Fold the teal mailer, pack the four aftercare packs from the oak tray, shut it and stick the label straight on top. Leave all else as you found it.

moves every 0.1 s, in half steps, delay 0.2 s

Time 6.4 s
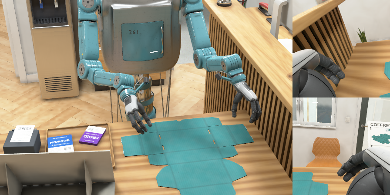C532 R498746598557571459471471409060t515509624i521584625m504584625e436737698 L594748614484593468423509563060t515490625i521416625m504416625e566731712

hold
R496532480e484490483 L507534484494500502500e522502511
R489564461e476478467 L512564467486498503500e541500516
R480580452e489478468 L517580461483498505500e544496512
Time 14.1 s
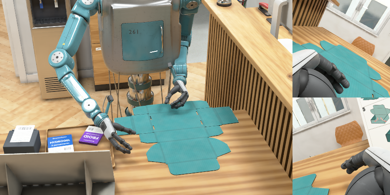C532 R483766600590542489489497401096t515488623i521605624m504607625e409721685 L522770675434532432428500570017t515472624i521441626m504440626e543739794

R509512490503494492500 L500520500500502500500t500495500i500506500m500506500
L502520499t500495500m500506500
L502522499t500495500i500503499
R503500501 L499522498t500495500
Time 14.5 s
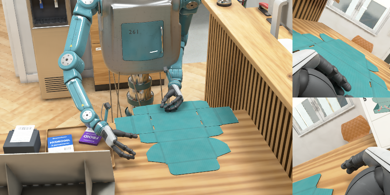C532 R485769597594534495494500400096t515488623i521605624m504607625e417721683 L519775676433531432429500570005t516467624i521447626m504446626e542740793

R525502503 Lt500495500
R550504506 Lt500495500
R561504507
R561504507 L500502500t500492497i499506498m500502499
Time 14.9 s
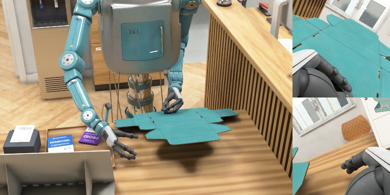C532 R489769598594534495494500400096t515488623i521605624m504607625e420722682 L519778676433531432429500570000t516461625i521449625m504450625e542740792

R559506506 Lt502481492i499513495m500506497
R559506506 Lt502479490i499515493m500507496
R561504507 Lt501488495i499510496m500503498
R557504507 Lt500498499i497502499m500499500
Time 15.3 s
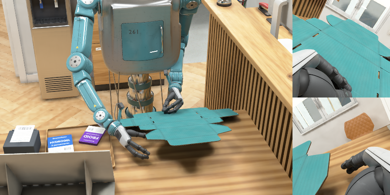C532 R502770599594534495494500400096t515488623i521605624m504607625e429723682 L519778676433531432429500570000t515457624i522450625m504452624e542740792

R536502505 Lt500502501i496499501m500498501
Lt501501500
hold
Li500502499
